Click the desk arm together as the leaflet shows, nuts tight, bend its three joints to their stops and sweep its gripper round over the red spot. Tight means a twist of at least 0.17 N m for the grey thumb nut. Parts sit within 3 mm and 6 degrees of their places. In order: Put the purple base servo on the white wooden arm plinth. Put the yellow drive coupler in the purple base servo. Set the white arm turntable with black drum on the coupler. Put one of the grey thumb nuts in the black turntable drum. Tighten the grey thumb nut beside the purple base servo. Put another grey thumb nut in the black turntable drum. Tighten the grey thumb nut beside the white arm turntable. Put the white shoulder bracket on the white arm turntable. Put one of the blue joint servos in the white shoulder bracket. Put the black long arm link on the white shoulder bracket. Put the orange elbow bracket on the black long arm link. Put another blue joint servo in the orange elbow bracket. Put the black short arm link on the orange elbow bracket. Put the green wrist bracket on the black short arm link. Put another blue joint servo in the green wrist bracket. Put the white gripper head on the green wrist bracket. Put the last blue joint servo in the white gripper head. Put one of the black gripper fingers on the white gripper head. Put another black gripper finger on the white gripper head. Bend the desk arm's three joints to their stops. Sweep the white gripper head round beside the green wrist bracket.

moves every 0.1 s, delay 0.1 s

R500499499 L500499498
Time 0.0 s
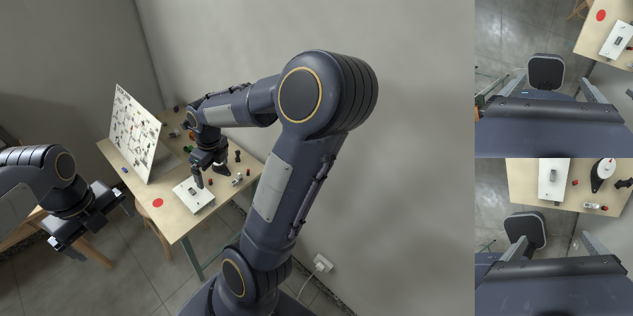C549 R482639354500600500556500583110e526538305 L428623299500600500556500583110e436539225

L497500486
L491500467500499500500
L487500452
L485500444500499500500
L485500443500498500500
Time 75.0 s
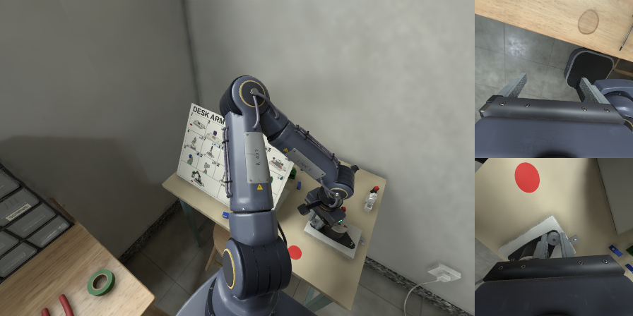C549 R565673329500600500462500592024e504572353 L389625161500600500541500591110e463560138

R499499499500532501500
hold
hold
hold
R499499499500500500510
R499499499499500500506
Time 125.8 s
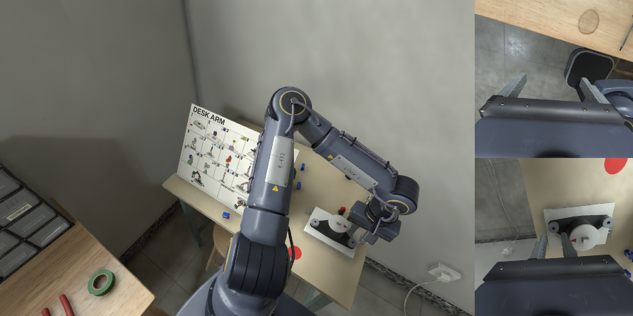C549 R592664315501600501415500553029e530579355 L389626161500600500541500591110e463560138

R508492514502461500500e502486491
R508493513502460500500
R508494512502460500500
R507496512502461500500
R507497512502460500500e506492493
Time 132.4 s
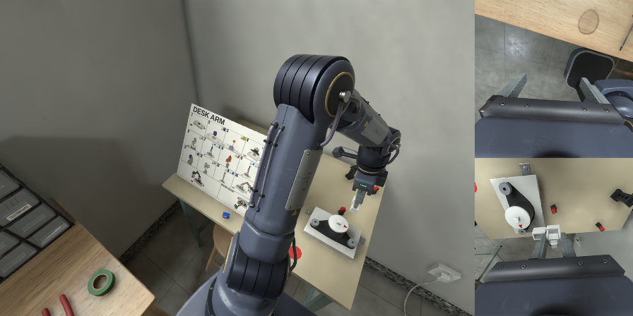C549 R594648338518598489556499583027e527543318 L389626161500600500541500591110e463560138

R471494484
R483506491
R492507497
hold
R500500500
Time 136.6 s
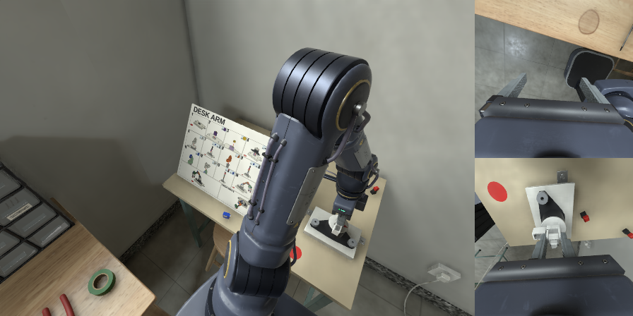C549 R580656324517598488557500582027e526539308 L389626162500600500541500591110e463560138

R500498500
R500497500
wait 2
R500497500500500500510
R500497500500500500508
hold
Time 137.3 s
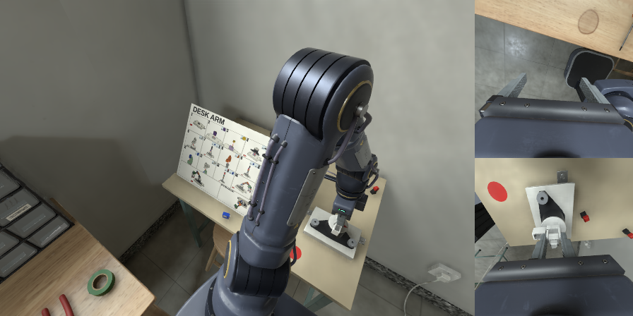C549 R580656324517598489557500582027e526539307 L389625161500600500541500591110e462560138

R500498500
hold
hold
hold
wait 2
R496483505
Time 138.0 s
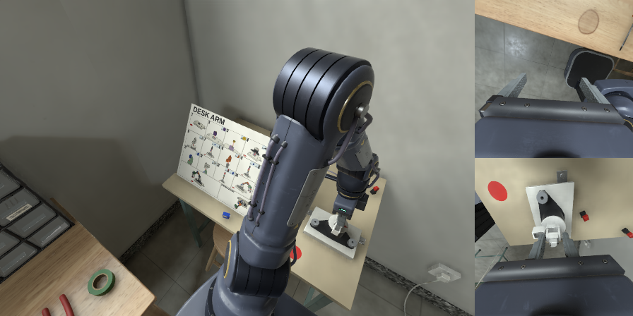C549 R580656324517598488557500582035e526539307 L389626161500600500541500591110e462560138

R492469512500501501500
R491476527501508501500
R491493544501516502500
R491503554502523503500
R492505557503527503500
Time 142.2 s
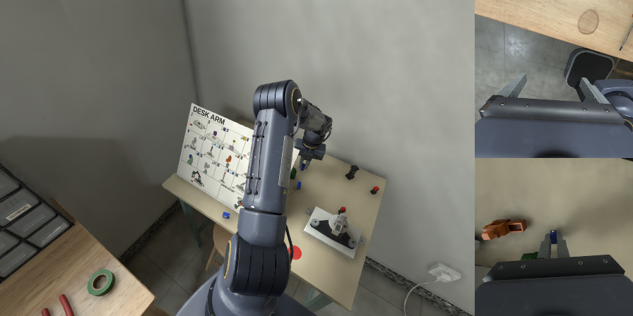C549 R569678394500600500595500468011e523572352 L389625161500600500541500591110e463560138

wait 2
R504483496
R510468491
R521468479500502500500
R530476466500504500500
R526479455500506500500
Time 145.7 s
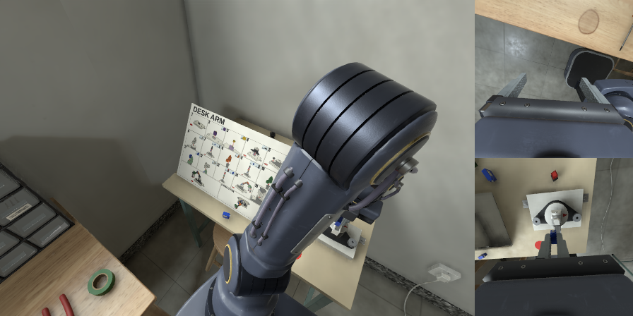C549 R574650319500600501582501443011e528536289 L389625162500600500541500591110e462560138

R501508500
R501505501
R501503502e502500503
Re502500501
R500501500
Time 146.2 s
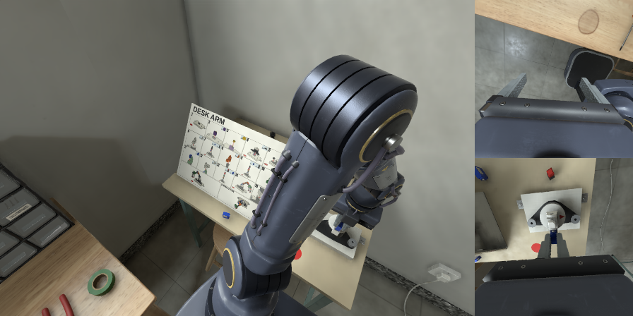C549 R575654318500600501582501443011e529537295 L389625161500600500541500591110e463560138

R500502500
R499503500
hold
R500500500
hold
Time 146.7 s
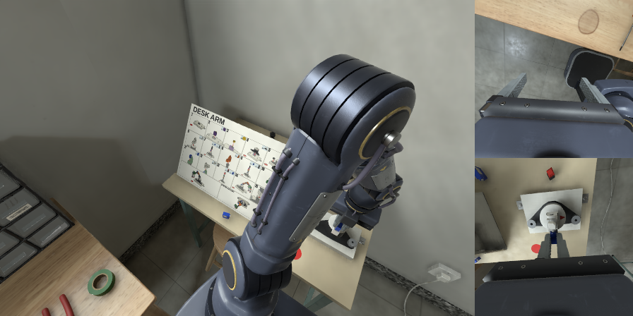C549 R575655318500600501582501443011e529537296 L389626161500600500541500591110e462560138

hold
R500502500
R500504500
R499506500500500499500
R499506500
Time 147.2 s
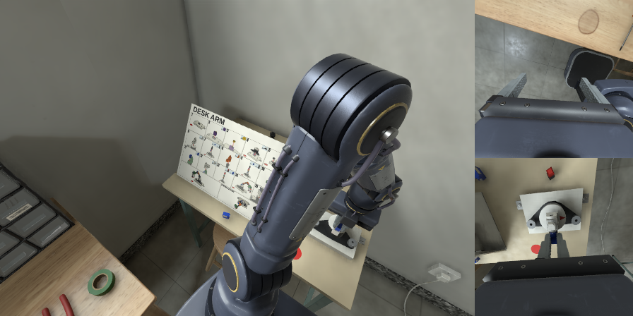C549 R575656318500600501582501443011e530537298 L389626161500600500541500591110e462560138

R499506500
R499508500
hold
hold
hold
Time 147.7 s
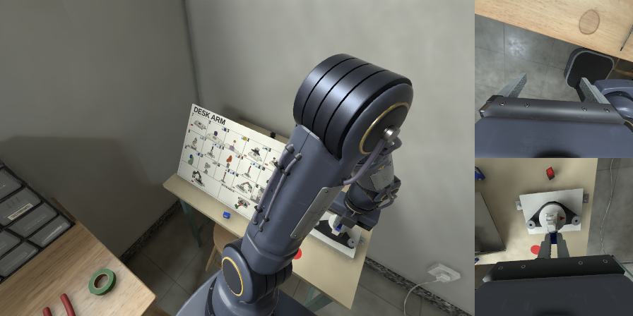C549 R576657319500600501582500443011e531538299 L389626162500600500541499591110e463560138

hold
R499505500
R499502500
R499500500e499499495
R499498500
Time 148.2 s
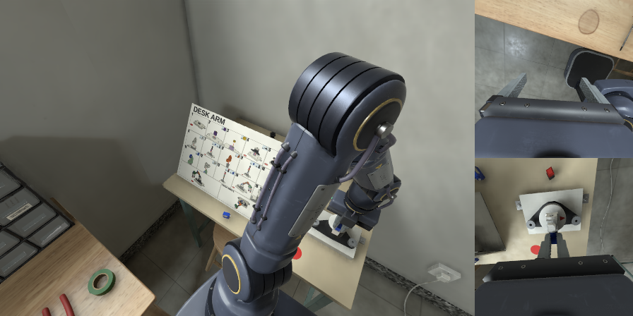C549 R575657318500600500582500443011e530538300 L389626162500600500541500591110e463560138

hold
hold
hold
R500498500501500500510
R500498500501500500508
hold
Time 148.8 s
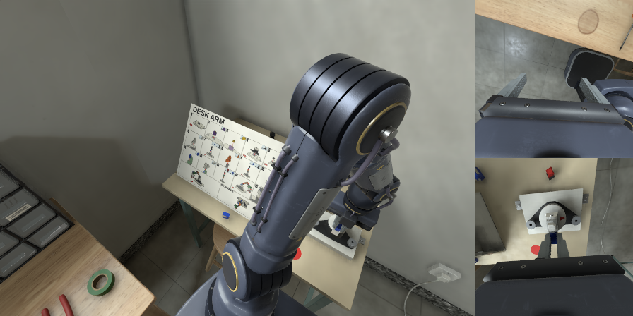C549 R575657318501600501582500443011e529537297 L389625161500600500541500591110e462560138

R500498500500500500500
hold
hold
hold
hold
R500488503500497501500e499497485
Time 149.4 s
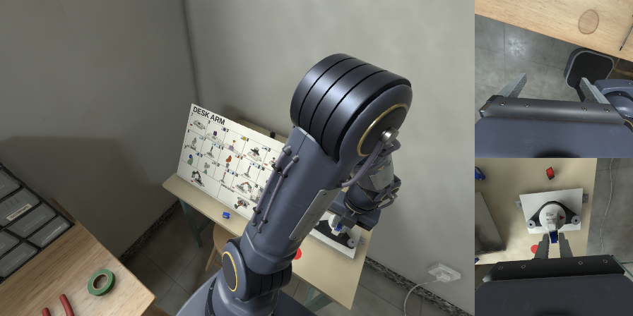C549 R575656318501600501582500443019e529537297 L389626161500600500541500591110e462560138

R501476505500494501500e497495471
R505473506500491500527
R509485516499484500500
R513495525497477501500e497505542
R515499530497473501500e483513576
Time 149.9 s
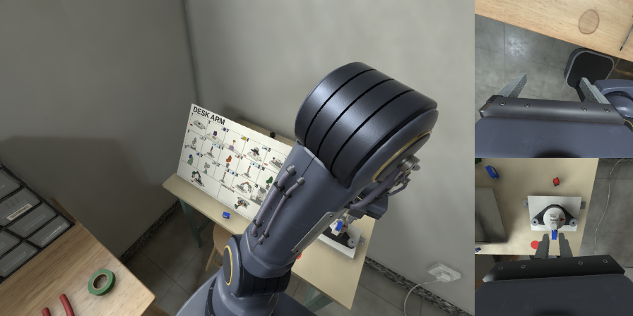C549 R577647322500600501590500456019e529536290 L389626162500600500541500591110e463560138

R518499533498467500500e479520580
R519501533497463500500
R519501532497460500500
R517501531497459499500
R517500529497459498500
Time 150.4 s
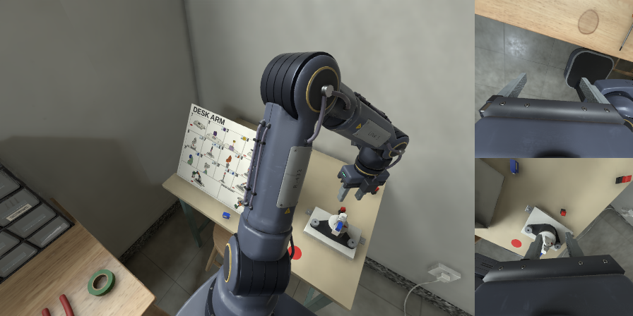C549 R587647338500600494599501517046e524546324 L389626161500600500541500591110e462560138

R517500529497460498500
R517500530498460498500
R517501530498460498500
R518503529499461497500
R518504531499460496500
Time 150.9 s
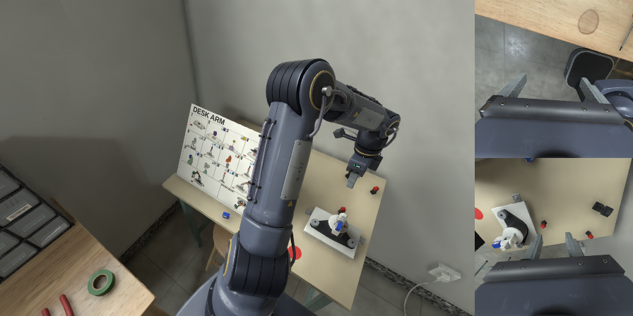C549 R596648355509599492560501580046e528552332 L389626161500600500541500591110e462560138

R518506533500460496500e509513512
R519508536500460496500
R521513538500461496500
R521517536501464497500
R517523527501474498500
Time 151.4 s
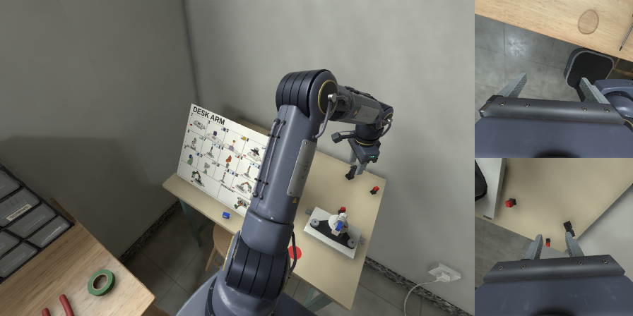C549 R606652373518598501490501600046e534560339 L389626161500600500541500591110e462560138

R512524517502485498500e518515505
R505515508501493499500e511507500
hold
hold
hold
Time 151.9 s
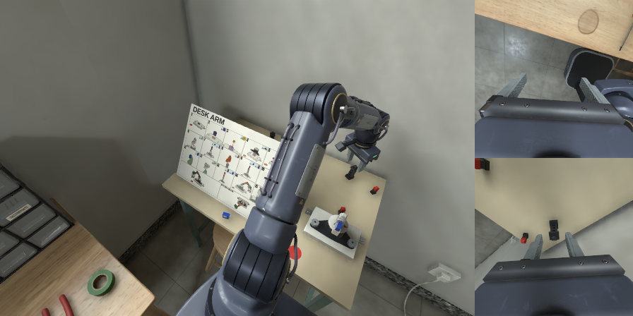C549 R612661382519598507463501593046e542567342 L389625161500600500541500591110e462560138

hold
hold
R499499499
R499499498
hold
hold
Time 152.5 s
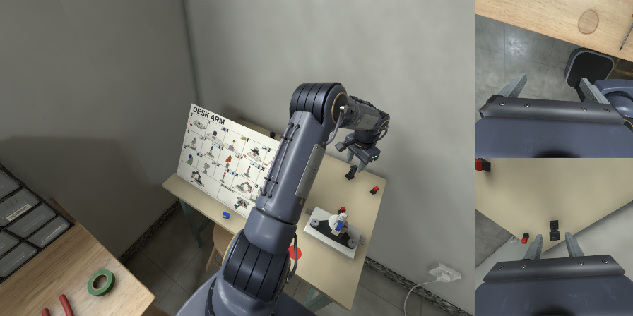C549 R612661381519598507464501593046e541567341 L389625161500600500541500591110e462560138

R500501500
R502509501501500500500
R503518502e510507500
R504523502e514509499
R505525502500499499500e515512500
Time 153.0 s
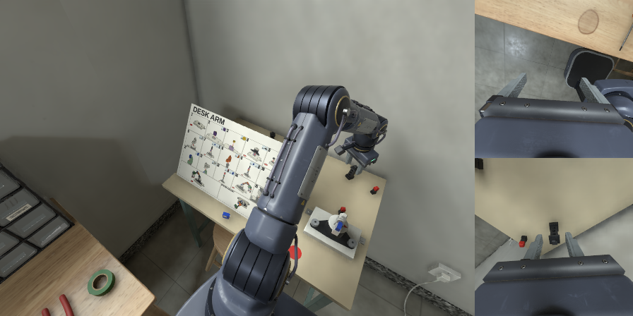C549 R613666382519598508464500593046e544569342 L389626161500600500541500591110e462560138

R505526502e514513501
R505524502e514513501
R504519501e513511500
R503515501e511508498
R501507501
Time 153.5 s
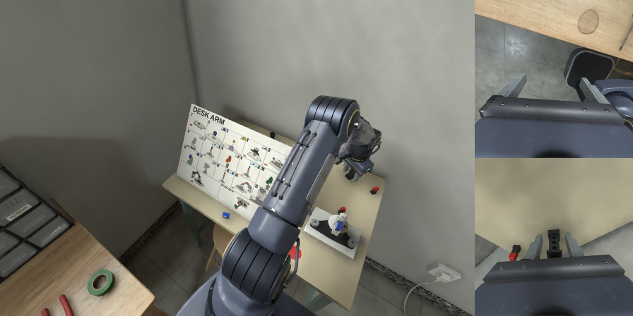C549 R615679383519598507463500593046e551575342 L389626161500600500541500591110e462560138

hold
hold
R500499499501501500460
R500499499501501500460
R500499500500500500460
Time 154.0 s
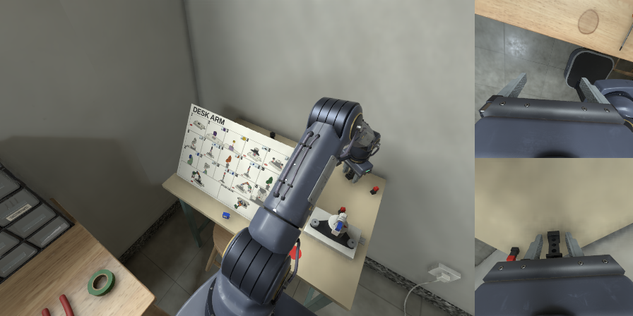C549 R615680383520598508464499593046e553576341 L389626161500600500541500591110e462560138

hold
R499500499500500500464
R499500499
hold
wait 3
R497482494500503500500
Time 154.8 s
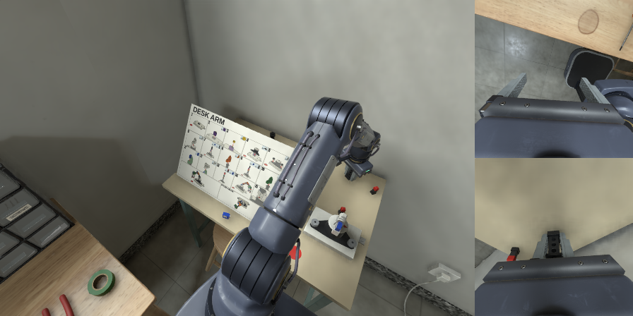C549 R615680383520598508463500593023e553576341 L389626161500600500541500591110e462560138

R493465488500509500500
R488461478500522500500
R483468469499534500500
R483474467499539500500
R483478469499541501500
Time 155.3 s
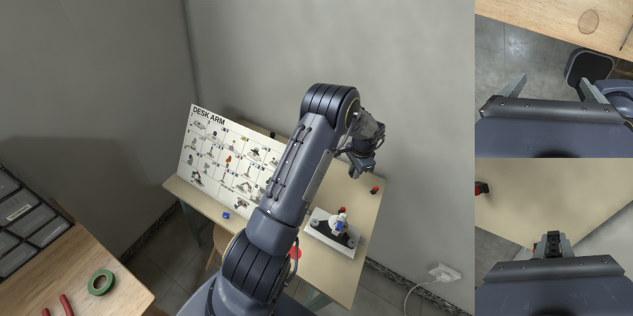C549 R611666374521598502493499600023e544565338 L389626161500600500541500591110e462560138

R484481472500542501500
R485483473500541500500
R485483474499541500500
R485483474499541500500
R485484475499541500500
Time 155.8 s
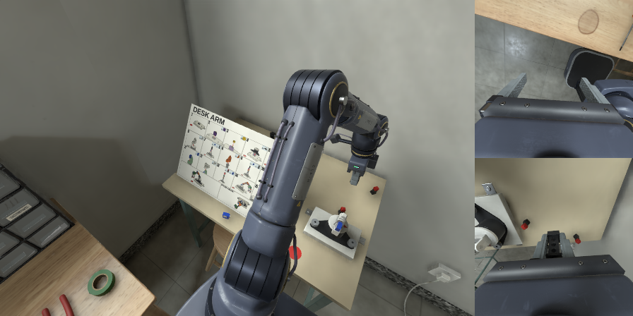C549 R602656359517598487564499577023e535557334 L389626161500600500541500591110e462560138

R485484476500540501500
R484483475500541501500
R484482474500541500500
R483482474499541500500
R482482473499540501500
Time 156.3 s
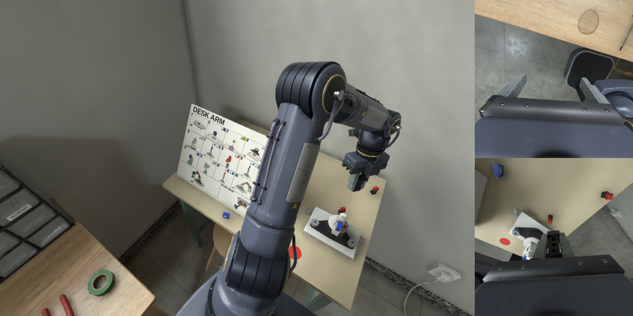C549 R594647346503598479599499511023e531551329 L389626161500600500541500591110e462560138

R481480470500540501500
R480482469500536500500
R484493475500526500500
R490505485500514500500
R496506493499506500500
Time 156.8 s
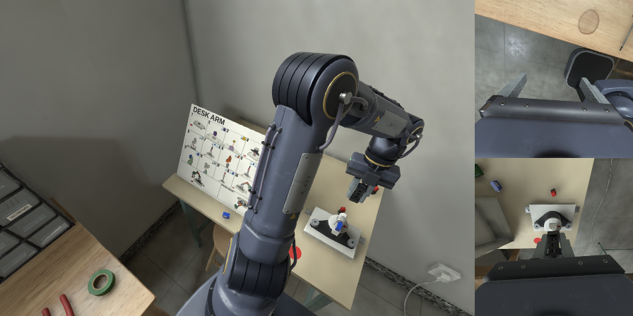C549 R584639331489598482585500448023e527543317 L389626162500600500541500591110e463560138

R499502498
hold
R500500500
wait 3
R500500500
hold
hold
R494505493500501500500
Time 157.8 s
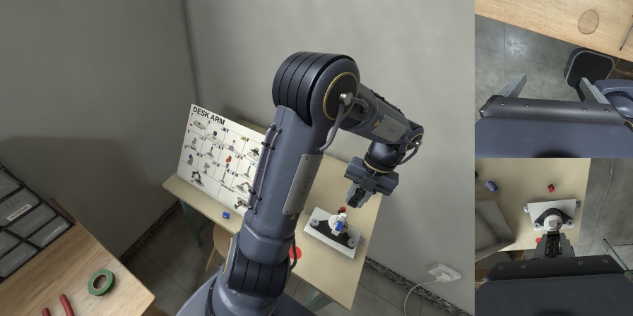C549 R583641329488598482582499443023e527543317 L389626161500600500541500591110e462560138

R489510486
R491514488500501500500
R495516493500501500500
R498513497
R499507499
